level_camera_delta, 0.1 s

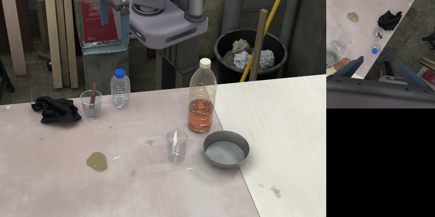R -144 1060 1528, 0 100 0, -55 0 83, 128. Camera 2216, 1 68 73, 100 -2 0

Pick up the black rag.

R500500500500500500496
